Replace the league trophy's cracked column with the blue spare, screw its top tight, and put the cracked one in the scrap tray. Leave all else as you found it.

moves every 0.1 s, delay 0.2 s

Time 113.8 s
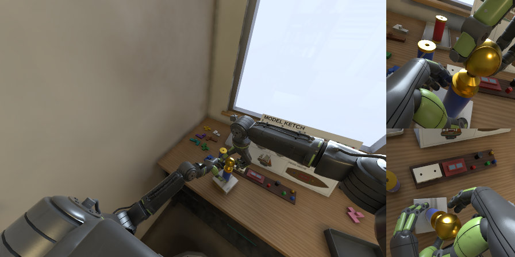C539 R543624342453588500588547503075t515502624i524592626m506592625r490540564l478540558e587557279 L541648342576561478472500404064t515493624i521413626m504414625r488413621l472411609e439630281 E527539

R500476498 L495495500
R503467497 L489490502
R512466490 L479482505
R523472481e525482484 L472475509
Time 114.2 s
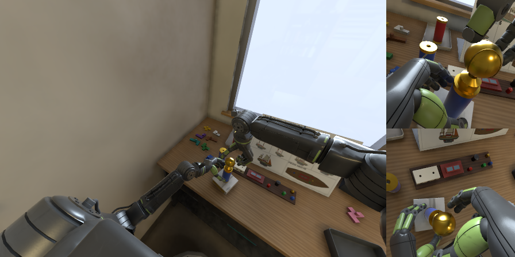C539 R543614342453588500588547503075t515502624i524592626m506592625r490540566l479540560e588552279 L539646343576561478472500404064t515493624i521413626m504414625r488413621l472411609e437630282 E527539

R532481474 L474473520
R536490471 L480475532500500499500
R536495472 L493482541
R532495474 L505489547499500499500
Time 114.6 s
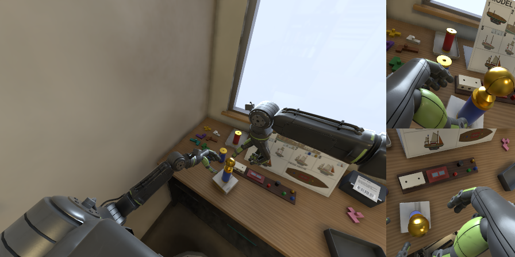C539 R556606332453588500588547503075t515502624i524592626m506592625r490540566l479540560e602547269 L528636352577560478472500404064t515493624i521413626m504414625r488413621l472411609e429625290 E527539

R527496478 L511494547499500499500
R521496483 L512496544500500499500
R513497488 L513501533500500499500
R507498492e505497493 L513506522
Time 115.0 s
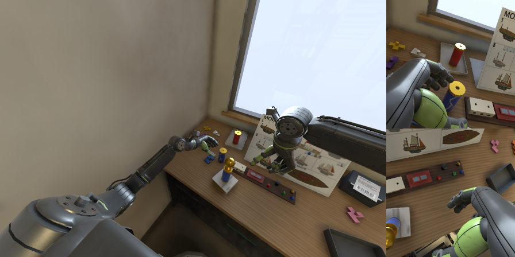C539 R568604323453588501588547503075t515502624i524592626m506592625r490540566l479540560e612547258 L531633373577559477471500404064t515493624i521413626m504414625r488413621l472411609e437619305 E527539

R503498495 L510508510
L507506501
R500499499 L503503498
hold
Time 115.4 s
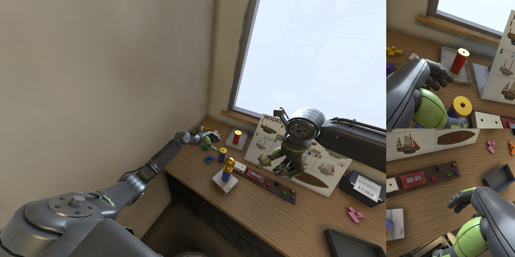C539 R570604320453588500588547503075t515502624i524592626m506592625r490540566l479540560e613545256 L536636379578558476471499404064t515493624i521413626m504414625r488413621l472411609e444617309 E527539

L500499499
hold
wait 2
L503504498t500497500r500504500l500504500
L506510497t500490500i500504500m500502500
